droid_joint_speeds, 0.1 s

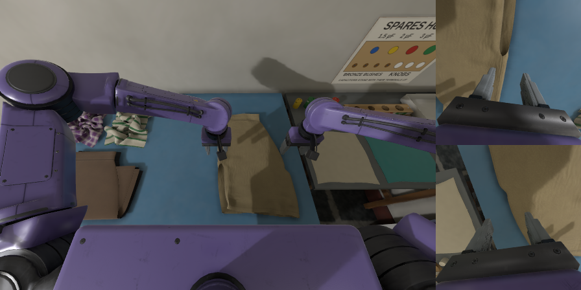R joints 135 67 33 126 -62 -82 74, 402 -285 901, 0 0 -100, 0 100 0, 64. L joints 109 18 66 109 -55 -80 107, 401 5 900, 0 0 -100, 0 100 0, 51. Torso joints 737. Base. Head 0 60. Camera 117 0 1436, 50 0 -87, 0 -100 0

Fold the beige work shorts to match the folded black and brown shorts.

[-0.42, -0.13, 0.03, -0.04, -0.33, 0.61, -0.10, 0.28, -0.27, 0.00, -0.10, 0.01, -0.47, 0.45, -0.05, 0.55, -0.001, 0.000, 0.000, 0.00, 0.00, 0.00]
